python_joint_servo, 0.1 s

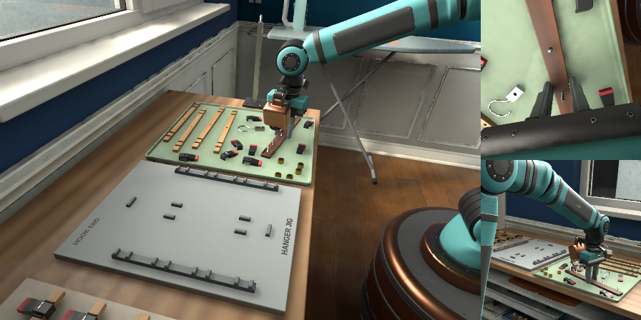R joints 9 7 109 0 64 -80, 687 -96 19, 0 0 -100, -94 33 0, 27. Base. Camera 738 764 467, 7 -83 -55, -99 -12 4
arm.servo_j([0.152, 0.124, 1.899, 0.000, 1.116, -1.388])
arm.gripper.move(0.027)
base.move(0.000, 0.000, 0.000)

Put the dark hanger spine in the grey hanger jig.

arm.servo_j([0.151, 0.120, 1.886, 0.000, 1.135, -1.386])
arm.gripper.move(0.000)
